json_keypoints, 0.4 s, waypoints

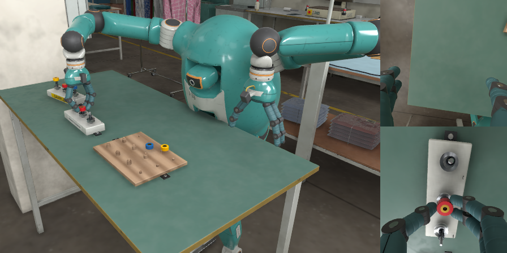R 499 -272 69, 0 0 -100, -100 -1 0, 19, tips 0 -18 146, 12 17 147, -12 18 147. L 352 361 139, 0 0 -100, 0 -100 0, 126, tips 0 75 145, 12 -74 147, -12 -74 147. Camera 1068 763 531, -67 -60 -43, -67 74 2
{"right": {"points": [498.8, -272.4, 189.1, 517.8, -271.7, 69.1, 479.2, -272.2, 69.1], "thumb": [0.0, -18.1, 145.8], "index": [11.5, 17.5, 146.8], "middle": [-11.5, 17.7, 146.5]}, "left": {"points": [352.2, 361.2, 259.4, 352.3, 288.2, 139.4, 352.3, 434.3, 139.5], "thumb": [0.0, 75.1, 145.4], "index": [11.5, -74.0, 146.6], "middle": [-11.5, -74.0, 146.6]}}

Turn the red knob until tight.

{"right": {"points": [497.9, -274.3, 188.7, 504.7, -281.1, 68.7, 491.0, -266.5, 68.7], "thumb": [0.0, 8.0, 131.8], "index": [11.5, -2.4, 137.7], "middle": [-11.5, -2.1, 137.8]}, "left": {"points": [352.1, 361.2, 259.3, 352.1, 288.1, 139.3, 352.1, 434.2, 139.3]}}
